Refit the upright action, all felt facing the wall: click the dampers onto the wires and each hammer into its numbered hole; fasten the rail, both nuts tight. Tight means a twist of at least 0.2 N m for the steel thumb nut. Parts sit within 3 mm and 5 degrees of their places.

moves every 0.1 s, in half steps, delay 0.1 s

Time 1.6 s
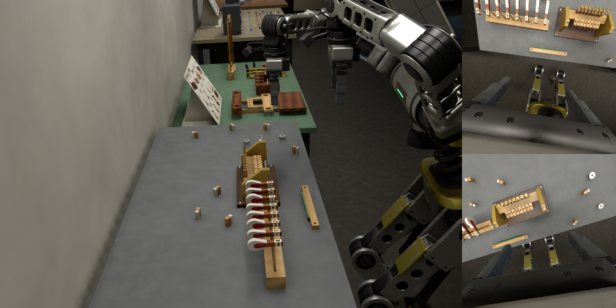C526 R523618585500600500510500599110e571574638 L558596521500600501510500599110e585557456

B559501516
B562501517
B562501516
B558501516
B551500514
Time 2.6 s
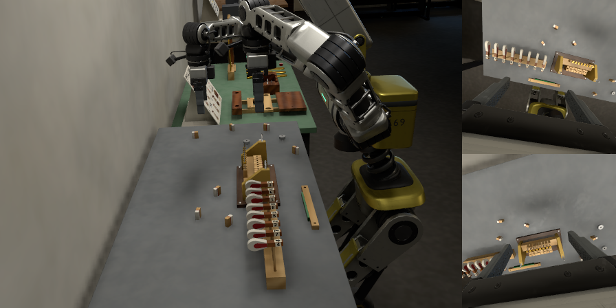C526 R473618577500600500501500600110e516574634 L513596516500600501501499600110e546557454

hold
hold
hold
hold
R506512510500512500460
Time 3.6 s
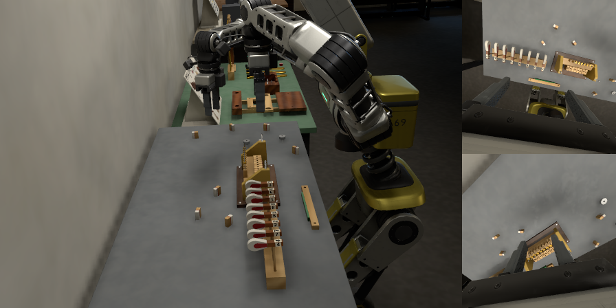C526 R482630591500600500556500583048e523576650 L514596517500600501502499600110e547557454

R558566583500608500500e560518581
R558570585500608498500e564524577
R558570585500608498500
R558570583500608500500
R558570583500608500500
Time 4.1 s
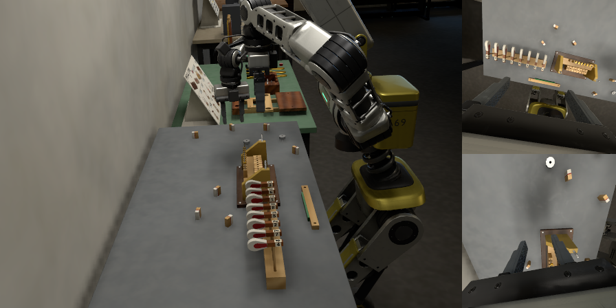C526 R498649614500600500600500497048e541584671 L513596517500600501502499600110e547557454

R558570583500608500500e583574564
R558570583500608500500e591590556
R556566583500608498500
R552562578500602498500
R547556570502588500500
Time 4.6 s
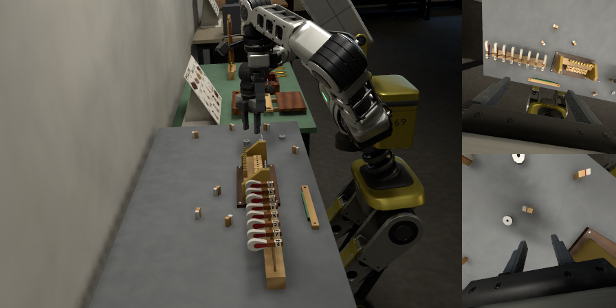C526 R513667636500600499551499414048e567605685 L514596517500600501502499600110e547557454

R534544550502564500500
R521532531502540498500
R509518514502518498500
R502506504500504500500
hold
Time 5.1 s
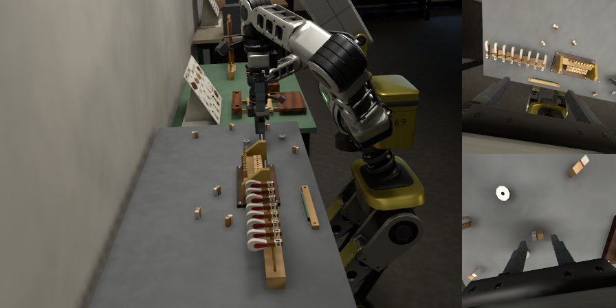C526 R519675644500600500519500402048e577611685 L513596517500600501502499600110e547557454

hold
R498514500500500500500
R498530502500502500500
R498536502
R498536502
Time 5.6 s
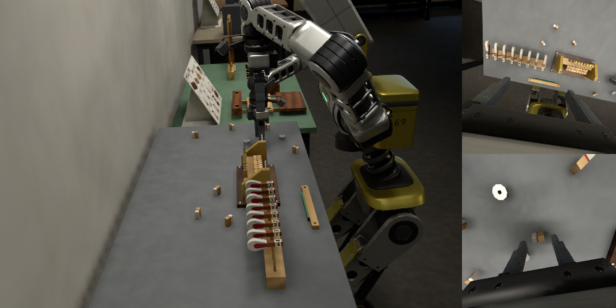C526 R518680644500600500518500402048e576610685 L514596517500600501502499600110e547557454

R500528502
R500516500
hold
R500502500
hold
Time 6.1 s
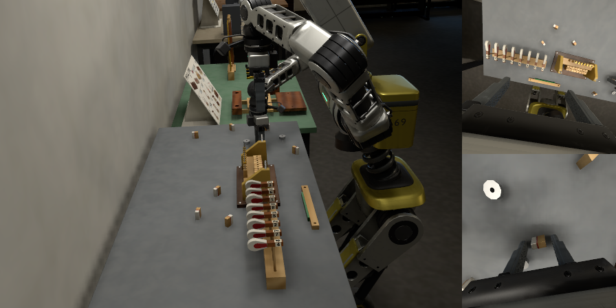C526 R518684644500600500518500402048e575610685 L514596517500600501502499600110e547557454

hold
R500500500500500500465
hold
hold
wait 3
R500488500
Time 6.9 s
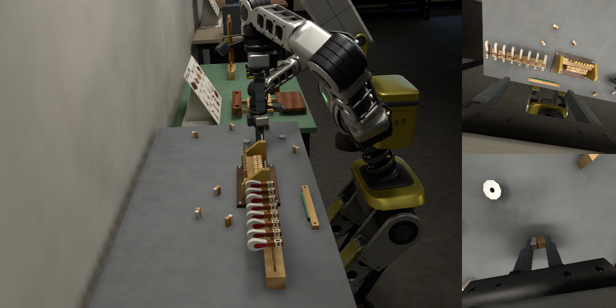C526 R518684644500600500518500402024e575610685 L514596517500600501502499600110e547557454

R500474498
R497462486500492500500
R493456470500482500500
R486448449500466500500
R478442425500452500500
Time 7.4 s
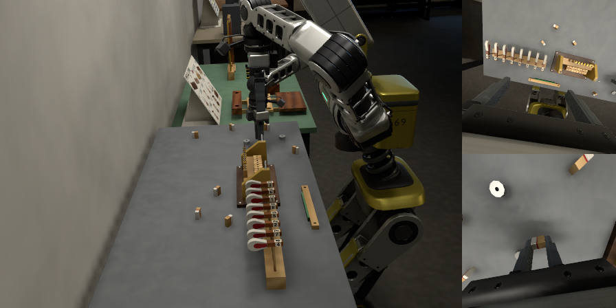C526 R517675640500600500528500404024e570608685 L514596517500600501502499600110e547557454

R474440407500442500500
R471440395500434500500
R471442389500432500500
R471442389500430498500
R471446389498430498500
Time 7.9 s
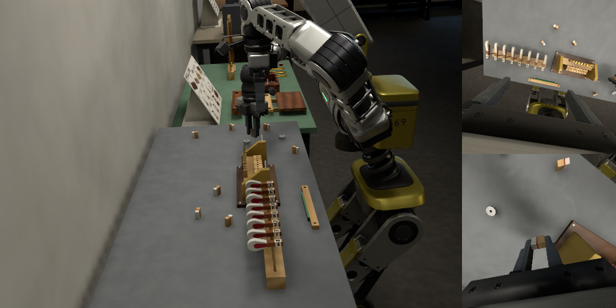C526 R510659613500600501576501435024e541593674 L514596517500600500502500600110e547557455

R469452391498432500500
R471462399498436500500
R476474411498444500500
R483488433498458500500
R488498455498472502500
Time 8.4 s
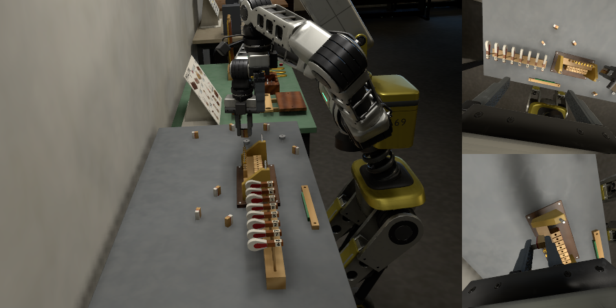C526 R503649586500600500599500489024e521586654 L513596516500600500502500600110e547557455

R493506478498486502500
R496510494500496500500
hold
R500502500
hold
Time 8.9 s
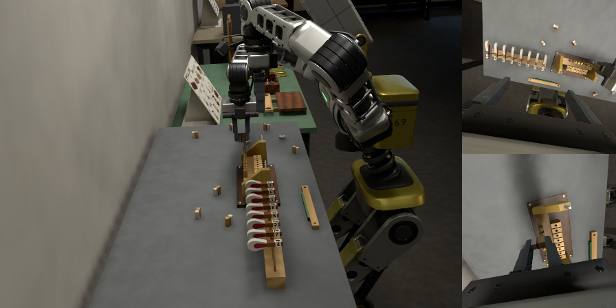C526 R501650582500600500600500498024e519587651 L514596517500600501502499600110e547557455

hold
R500502500
R498506500
R498512500
R500514500
hold
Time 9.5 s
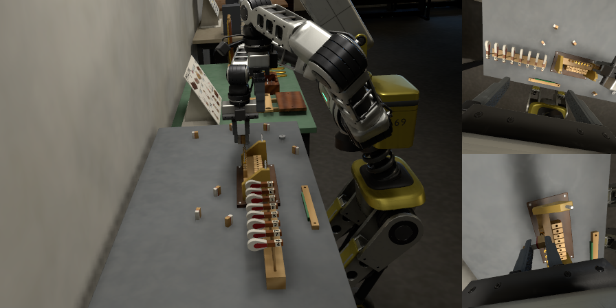C526 R501652582500600500600500498024e518588651 L513596517500600501502499600110e547557454

hold
R500500500
hold
R500502500
R500508500
R500516500
R500520500
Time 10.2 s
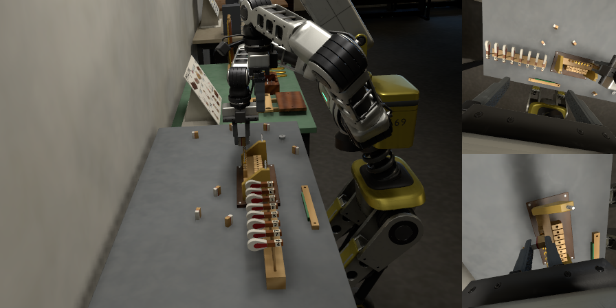C526 R501654582500600500600500498024e518589651 L514596517500600501502499600110e547557454

R500520500
R500518500
R500516500
R500508500
R500504500e502494500
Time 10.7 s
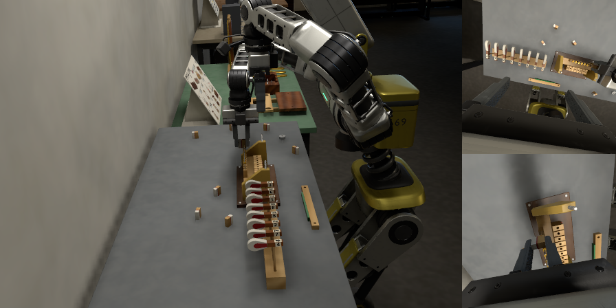C526 R501655582500600500600500498024e518589651 L514596517500600501502499600110e547557454

R500502500
hold
hold
R500502500500500500524
hold
hold
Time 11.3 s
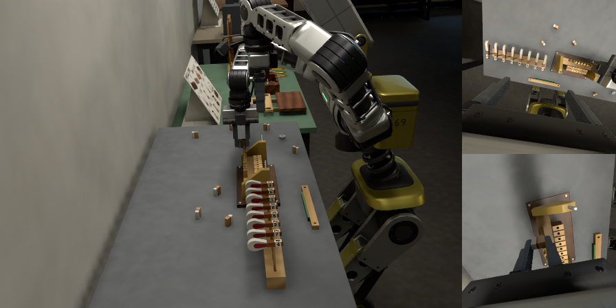C526 R501655582500600500600500498046e518589651 L514596517500600501502499600110e547557455

hold
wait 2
R500484500 L497506488
R500468500500498500500 L495514474
R498462496500496500500 L490522450
R494464492500492500500 L485524427
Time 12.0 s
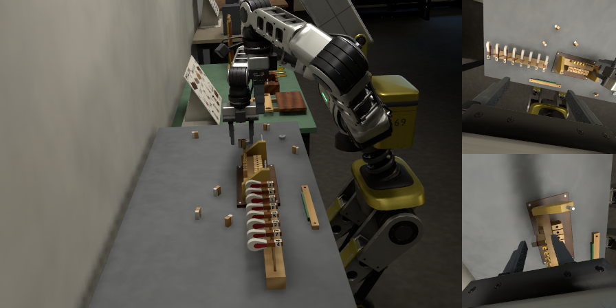C526 R501651582500600500600500499048e519586651 L513598513500600501502499600110e547561450

R479474477500474500500 L482528407e525550445
R464488458500452500500 L479530397e532554446
R445514436500428500500 L479528401498500500500
R432536423500412500500 L482526417
R435562427500412500500 L487522443
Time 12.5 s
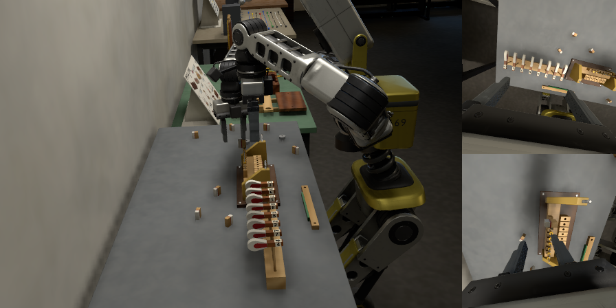C526 R492648571500600500591500541048e511589637 L508606488500600501502499600110e554575437

R445578436500424502500e467544427 L492516464
R464588458500450502500 L497508484
R479586477498472502500
R492574492498488502500
R498556498
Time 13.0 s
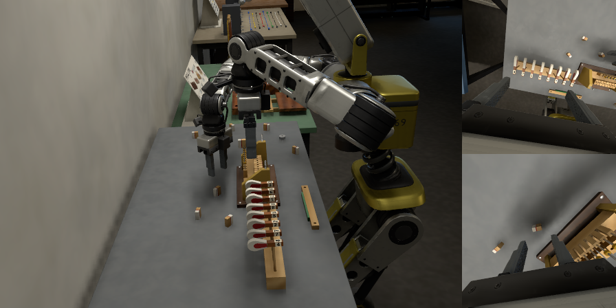C526 R481669558500600500559500580048e505602625 L506609481500600500502500600110e555579435

R500532500
hold
R498500500500500500500
hold
R500500500
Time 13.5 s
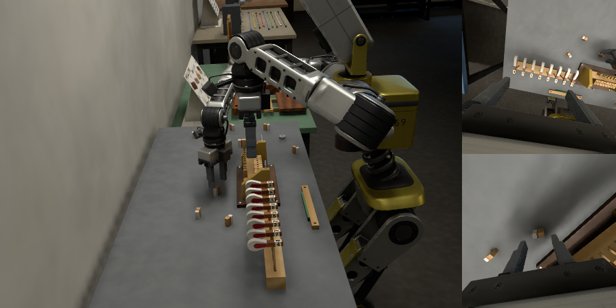C526 R481675558500600500559500581048e505604625 L506609481500600500502500600110e555579435

R500502500
R498514502
R498528502
R498534502500498500500
R498534500
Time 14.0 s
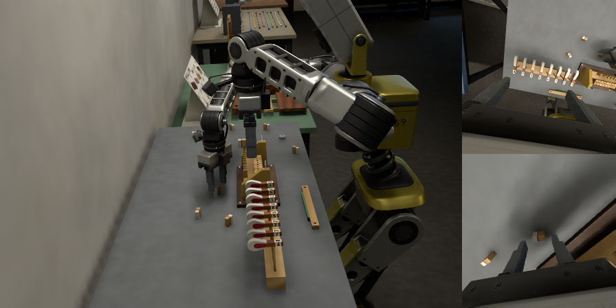C526 R480680559500600500559500581048e505607624 L506609481500600500502500600110e555579435

R500526500
R500518500
hold
R500502500
hold
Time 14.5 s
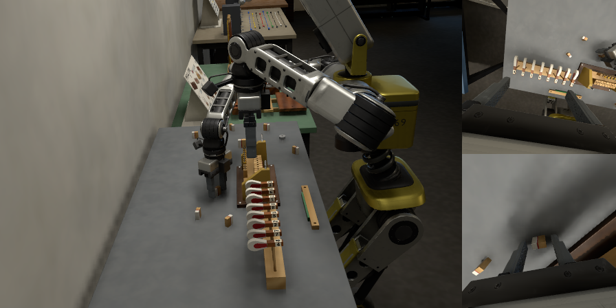C526 R480684559500600500558500581048e504609624 L506609481500600500502500600110e555579435

hold
R500500500500500500464
hold
hold
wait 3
R500476500
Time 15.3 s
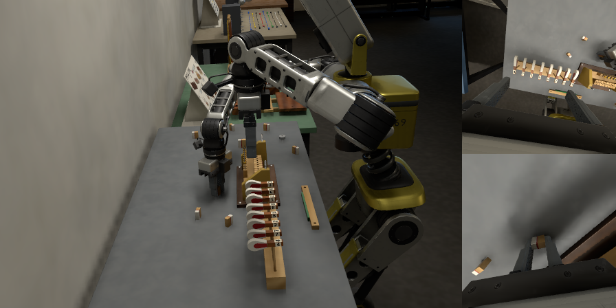C526 R480684559500600500558500581024e504609624 L506609481500600500502500600110e555579435

R500452500
R502428502500504500500
R506412508500508500500
R521402519500526498500
R538402534500550498500e520440543
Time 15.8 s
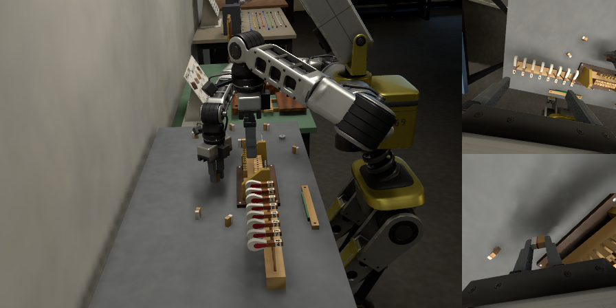C526 R481667560499600500563501578024e506598628 L506609481500600500502500600110e555579435

R557410553500574500500e531438561
R569422565500592498500e541442572
R569440563500590498500
R559462553502576498500
R538488536502550498500
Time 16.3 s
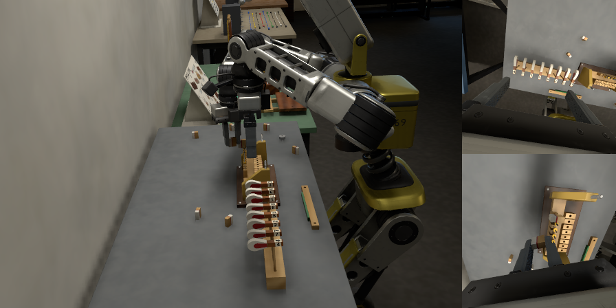C526 R497646574499600499598501517024e516585646 L506609481500600500502500600110e555579435

R519508519500528498500
R508524508
R502528502
R500520500
hold
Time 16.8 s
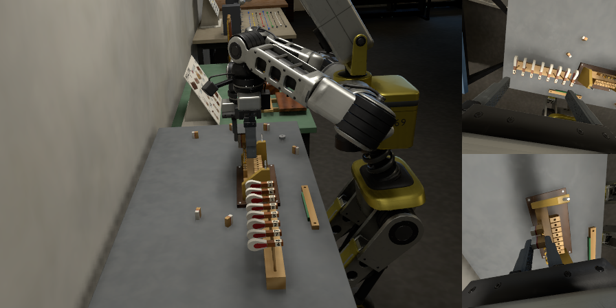C526 R501650578500600500600500499024e517587648 L506609481500600500501500600110e555579435

hold
hold
R500502500
R500504500
R500510500
R500514500
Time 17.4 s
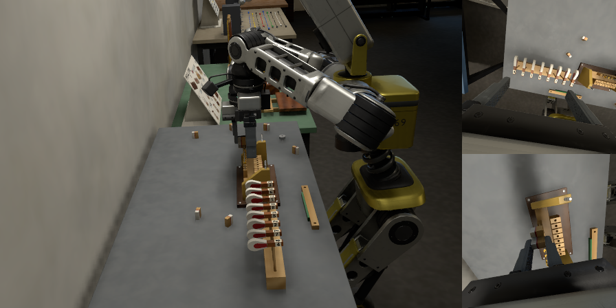C526 R501651578500600500600500499024e517587648 L506609481500600500502500600110e555579435

R500510500
hold
hold
R500508500
R500516500
R500520500
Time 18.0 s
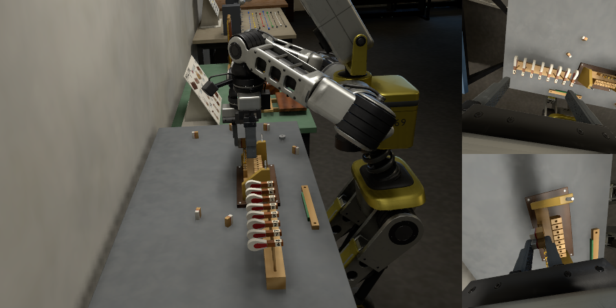C526 R501653578500600500600500499024e516589648 L506609481500600500502500600110e555579435

R500520500
R500518502
R500516502
R500510502
R500504502 L498500500
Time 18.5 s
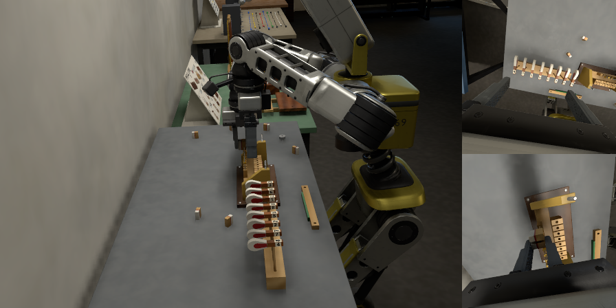C526 R501655578500600500600500499024e516589648 L506609481500600500501500600110e555579435

R500502502
hold
hold
R500502502502500500524
hold
hold
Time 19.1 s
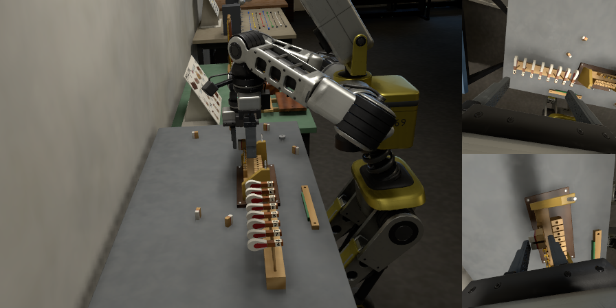C526 R501655578500600501600500499048e516589648 L506609481500600500502500600110e555579435

hold
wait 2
R500484500
R500470500
R498464502e510476506
R494468510
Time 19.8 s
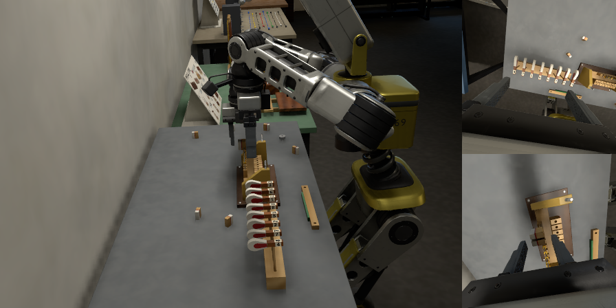C526 R501650579500600500600500499048e517586648 L506609481500600500502500600110e555579435

R483480531
R473492555
R460506582
R451518600500498500500
R447526609
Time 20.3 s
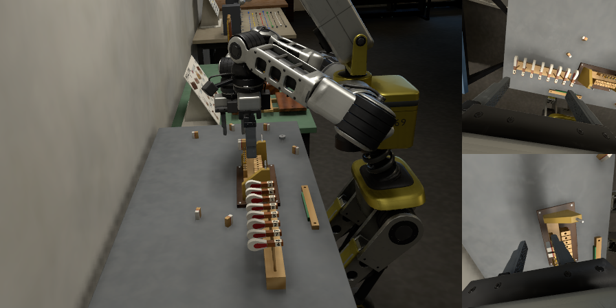C526 R493649596500600500600500500048e525590660 L506609481500600500502500600110e555579435

R445530613
R445534615500498500500e538526540
R443538615e531520531
R443540613
R445540613
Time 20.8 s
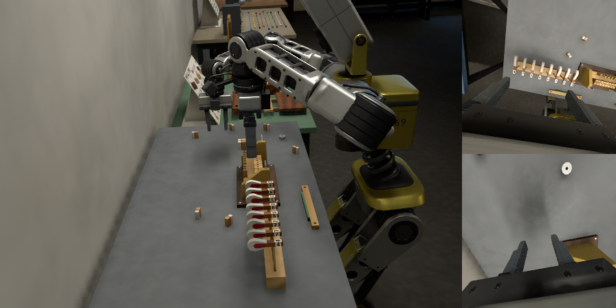C526 R477658627500600499600500501048e535597671 L506609481500600500502500600110e555578435

R445540613502498500500
R443540613
R441538611500498502500
R443536609500498502500
R447534601
